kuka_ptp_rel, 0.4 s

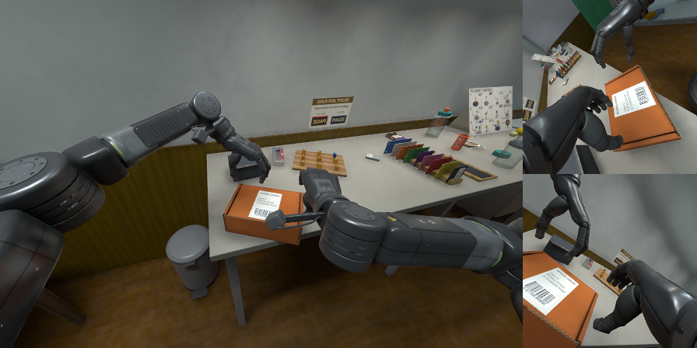R joints 93 41 -76 134 19 -98 82, 530 -118 142, 57 -3 -82, 82 -3 57, 71, tips 15 -8 122, 21 79 125, 4 79 125, -12 79 122, -27 81 109. L joints 112 18 -88 55 126 -77 -55, 606 32 138, 0 -2 -100, 4 100 -2, 62, tips 14 -8 124, 21 -84 125, 4 -85 125, -12 -85 122, -27 -86 110. Torso joints 169. Base. Camera 183 -1 446, 82 -1 -57, -1 -100 0

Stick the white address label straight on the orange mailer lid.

R: PTP_REL {A1 1.66, A2 14.97, A3 4.83, A4 4.34, A5 7.94, A6 8.73, A7 -4.19}
R: GRIP(50.8)
R: SET_thumb({thumb_x 0.9, thumb_y 16.3, thumb_z 1.8})
L: PTP_REL {A1 3.48, A2 9.94, A3 -0.39, A4 5.91, A5 2.69, A6 -4.54, A7 -1.46}
L: GRIP(60.3)
L: SET_thumb({thumb_x 0.8, thumb_y -0.9, thumb_z -0.1})
